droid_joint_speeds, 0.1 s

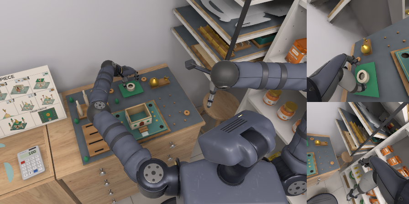R joints 156 11 -94 100 -59 105 -68, 330 0 444, 0 0 -100, 87 -50 0, 96, tips 15 -12 123, 21 106 124, 4 106 125, -13 107 122, -28 104 102. L joints 92 41 -106 47 135 -52 -55, 708 330 88, 4 -5 -100, -70 71 -7, 61, tips 15 -9 124, 24 -85 126, 7 -85 125, -10 -40 66, -21 -39 60. Torso joints 644. Base. Camera -198 250 1077, 61 -4 -79, -3 -100 2

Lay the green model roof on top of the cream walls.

[0.00, -0.03, 0.00, -0.06, 0.00, 0.02, -0.03, 0.00, 0.000, 0.000, 0.000, 0.000, 0.000, 0.000, 0.000, 0.000, 0.000, 0.000, 0.000, 0.000, 0.000, 0.000, 0.000, -0.06, -0.07, -0.11, -0.10, 0.03, 0.26, 0.20, 0.36, 0.000, 0.000, 0.000, 0.000, 0.000, 0.000, 0.000, 0.000, 0.000, 0.000, 0.000, 0.000, 0.000, 0.000, 0.000, -0.012, 0.000, 0.000, 0.00]
